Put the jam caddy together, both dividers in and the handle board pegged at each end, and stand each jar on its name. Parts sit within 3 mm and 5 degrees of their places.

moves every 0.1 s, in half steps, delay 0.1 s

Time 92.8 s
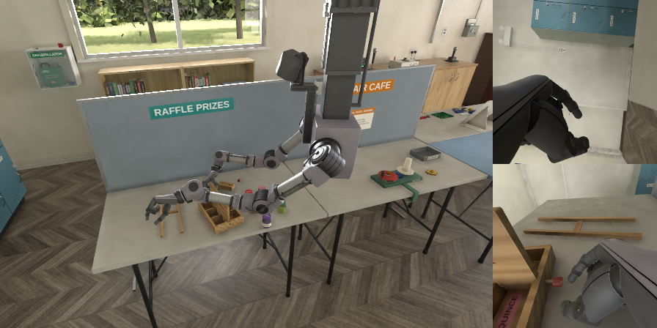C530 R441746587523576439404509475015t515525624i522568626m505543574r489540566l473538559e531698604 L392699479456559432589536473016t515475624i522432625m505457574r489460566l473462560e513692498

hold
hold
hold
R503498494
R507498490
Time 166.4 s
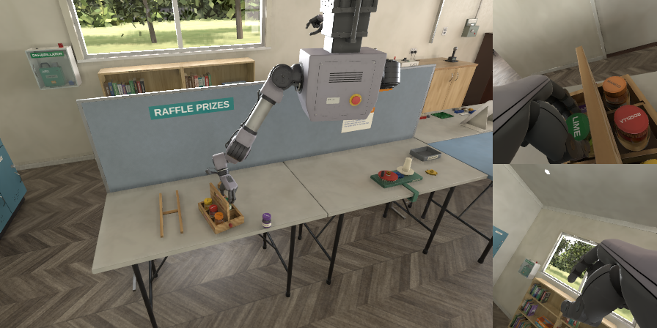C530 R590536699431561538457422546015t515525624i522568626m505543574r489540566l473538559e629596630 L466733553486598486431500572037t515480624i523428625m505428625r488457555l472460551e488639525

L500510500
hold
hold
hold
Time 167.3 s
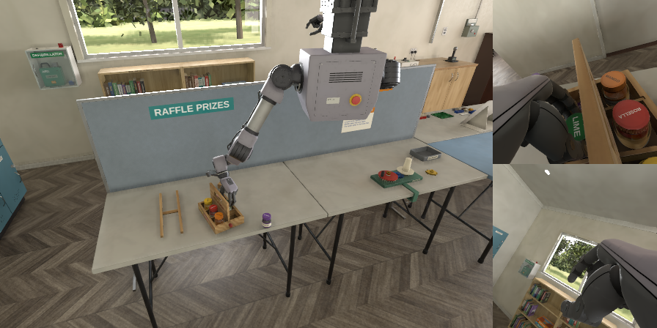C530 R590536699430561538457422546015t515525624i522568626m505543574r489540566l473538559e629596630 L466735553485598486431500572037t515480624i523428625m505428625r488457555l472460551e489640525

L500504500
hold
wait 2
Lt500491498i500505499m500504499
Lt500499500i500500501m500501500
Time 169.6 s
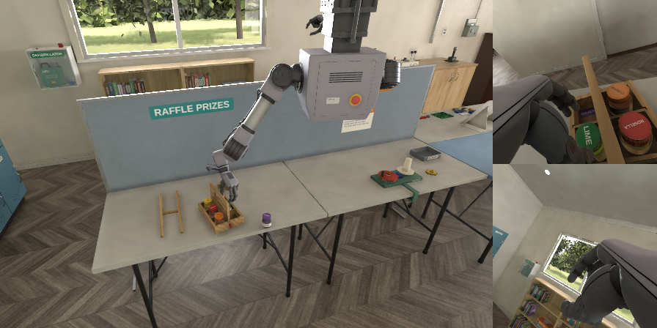C530 R590536699430561538457422546015t515525624i522568626m505543574r489540566l473538559e629596630 L470724552486598486429500570058t515490624i524417626m505417625r489460566l473462559e483632515

L600498453500470500500
L605506447499466499500
L605506447500464497500
L605506447501464499500
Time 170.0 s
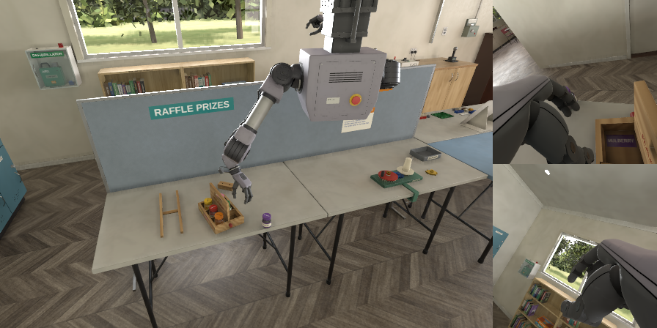C530 R590536699430561538457422546015t515525624i522568626m505543574r489540566l473538559e629596630 L492723542489598482415500552058t515490624i524417626m505417625r489460566l473462559e489629501

L607506446500464500500
L598508452500468500500
L585508458500472500500
L560516470500482500500
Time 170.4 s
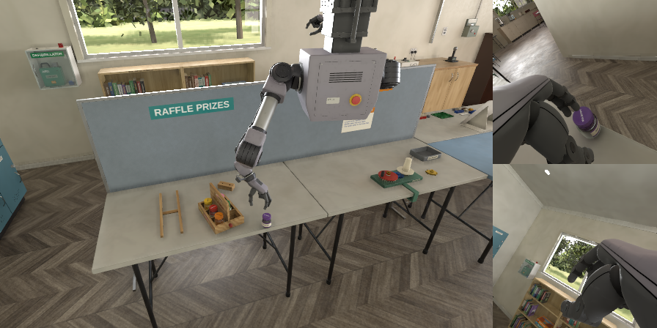C530 R590536698430561538457422546015t515525624i522568626m505543574r489540566l473538559e629596630 L514725530494598480404500528058t515490624i524417626m505417625r489460566l473462559e504627488

L529528486501492499500
L508528497
L500514500499500499500
hold
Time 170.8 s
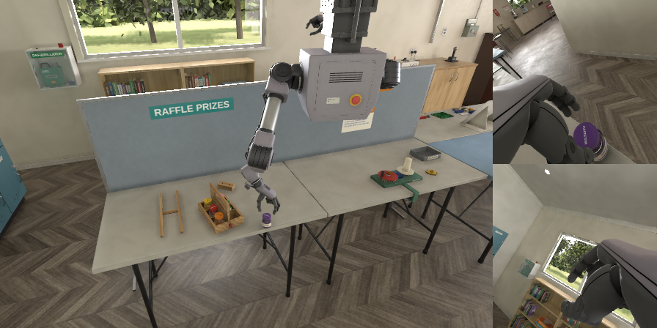C530 R590536699431561538457422546015t515525624i522568626m505543574r489540566l473538559e629596630 L520730527495598480403500522058t515490624i524417626m505417625r489460566l473462559e509629488

hold
hold
L499518499t500496500i500503500m500503500
L496534499501498501500t500493500i499506500m500507500
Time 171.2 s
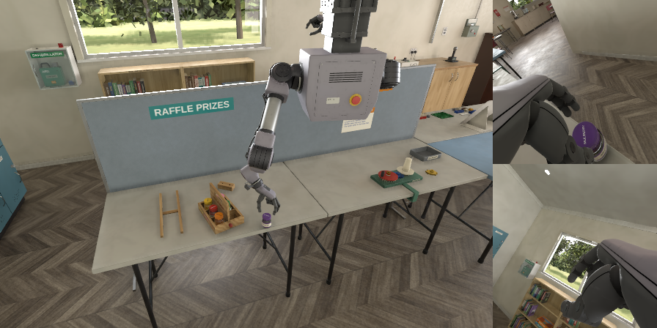C530 R590536699430561538457422546015t515525624i522568626m505543574r489540566l473538559e629596630 L520730527496598479403500522058t515490624i524417626m505417625r489460566l473462559e510630489

L497536500t500490500i499509500m500510500
L500530500500500500500t500489500i499511500m500511500
L501518499t500498500i500502500m500501500
L500506500t501493499i500503499m500502499r500500498l500500499
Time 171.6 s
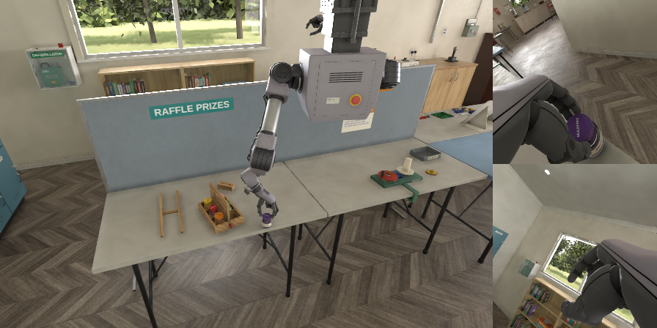C530 R590536699431561538457422546015t515525624i522568626m505543574r489540566l473538559e629596630 L520737527496598480402500522039t515481625i523427626m505428625r489460566l473462559e512633492

Lt501486497i500505498m500504498r500500497l500500497
Lt501484496i499507498m500507498r500500497
Lt501483496i499510498m500509498r500500497l500500498
L500498500r500500497l500500498
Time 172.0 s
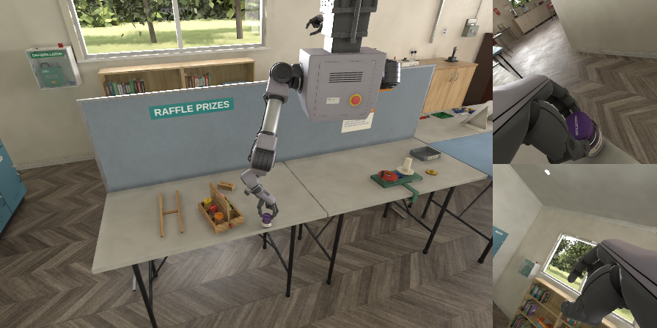C530 R590536699430561538457422546015t515525624i522568626m505543574r489540566l473538559e629596630 L519738527495598480402500522037t515479624i523426625m505427625r489460563l473462556e512633492

L500482500r500500497l500500498
L496464502500502500500r500500497l500500498
L479450505500508500500
L461444510500516500500t502484497r500499497l500499498
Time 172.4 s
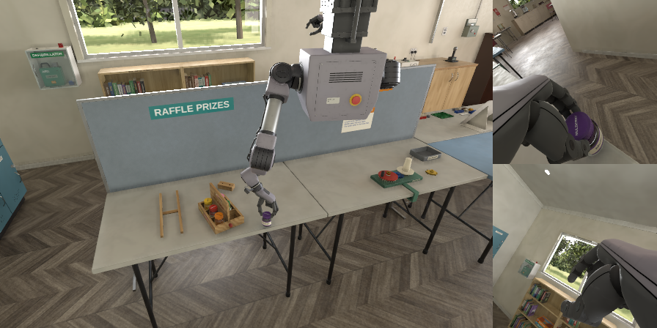C530 R590536698431561538457422546015t515525624i522568626m505543574r489540566l473538559e629596630 L519732527495598480403500523037t515479624i523426625m505428625r489460559l473462554e508630490

L440454518500524500500
L426470524500530500500
L414476529500536500500r500499499l500499498
L402474530500540500500
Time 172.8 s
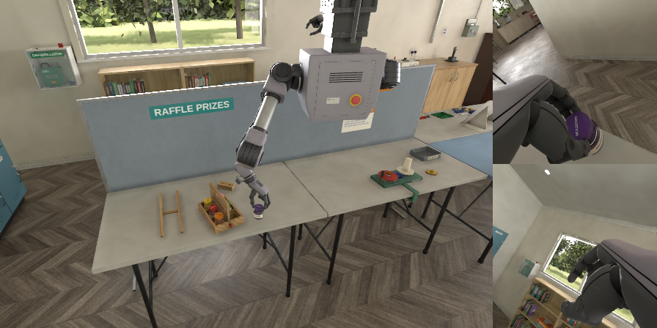C530 R590536699431561538457422546015t515525624i522568626m505543574r489540566l473538559e629596630 L505724532491598482409500542037t515479624i523427625m505428625r488459557l473461552e493626494

L398472529500542500500
L404476528500540500500r500499499l500499500
L419494518500532500500
L434512504500520500500
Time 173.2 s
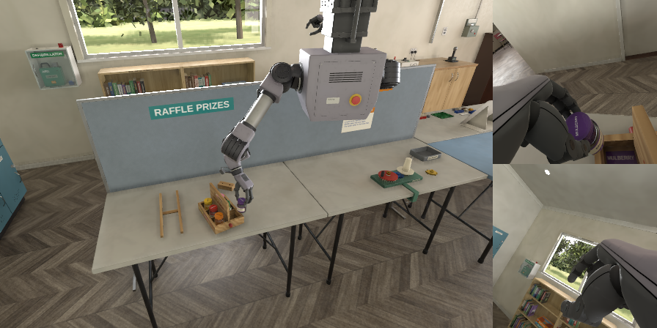C530 R590536699431561538457422546015t515525624i522568626m505543574r489540566l473538559e629596630 L483719538487598485426500567037t515479624i523427625m505428625r488458556l472460551e481623503

L459524495500510500500
L476526491
L491518495
L497506497
